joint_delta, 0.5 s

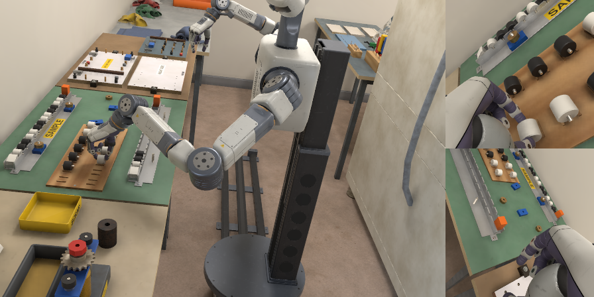R joints 102 107 -80 117 114 -78 -27, 355 -440 225, 0 0 -100, 77 64 0, 25, tips 15 19 124, 15 75 125, 6 43 74, -10 40 66, -21 39 59. L joints 50 42 -49 99 37 -78 43, 624 224 32, 0 0 -100, -100 -1 0, 10, tips 15 -28 124, 16 -63 125, 6 -44 73, -10 -41 65, -22 -39 59. Torso joints 673. Base. Camera 301 1512 813, -5 -88 -48, -99 -1 12

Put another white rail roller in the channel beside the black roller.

R500500501500501499500500t500501501m500500500r500500500l500500500 L523507496544515456525490t501486496i502514495m500500494r500500494l501500495
